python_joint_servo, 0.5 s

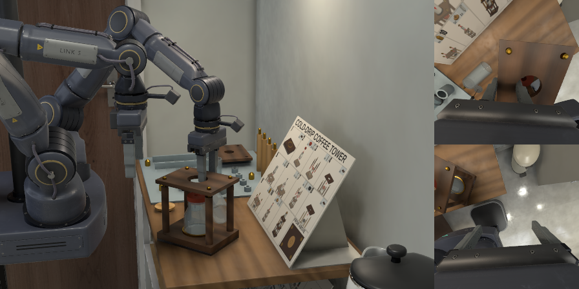R joints -2 -22 -10 119 -24 80 7, 241 -336 293, 0 0 -100, -20 -98 0, 110. L joints -38 50 3 82 -20 63 6, 441 -90 166, -1 0 -100, -70 -71 0, 38. Torso joints 506. Base. Camera 172 -1631 712, 18 94 -28, 98 -19 -1
right.servo_j([-0.026, -0.383, -0.177, 2.084, -0.417, 1.399, 0.128])
right.gripper.move(0.110)
left.servo_j([-0.657, 0.881, 0.048, 1.423, -0.342, 1.098, 0.111])
left.gripper.move(0.038)
torso.move(0.506)
base.move(0.000, 0.000, 0.000)

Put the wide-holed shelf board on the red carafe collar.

left.servo_j([-0.652, 0.895, 0.045, 1.437, -0.345, 1.070, 0.114])
left.gripper.move(0.029)
